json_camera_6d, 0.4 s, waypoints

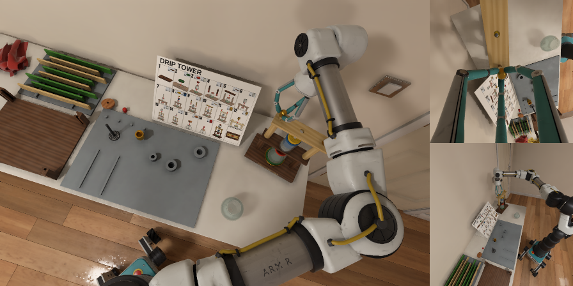R 228 -99 776, -17 40 90, -89 34 -31, 15, tips 0 -12 198, 12 6 199, -14 7 199. Base. Camera 1001, 10 -37 -92
{"arm": {"position": [0.228, -0.099, 0.776], "rotation": [0.430, 0.853, -0.296, -0.887, 0.338, -0.315], "gripper": 0.015, "thumb": [0.000, -0.012, 0.198], "index": [0.012, 0.006, 0.199], "middle": [-0.014, 0.007, 0.199]}, "base": [0.000, 0.000, 0.000]}

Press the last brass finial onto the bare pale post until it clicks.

{"arm": {"position": [0.234, -0.097, 0.779], "rotation": [0.431, 0.852, -0.298, -0.888, 0.341, -0.308], "gripper": 0.000, "thumb": [-0.001, 0.001, 0.193], "index": [-0.009, -0.004, 0.190], "middle": [0.010, -0.008, 0.188]}, "base": [0.000, 0.000, 0.000]}
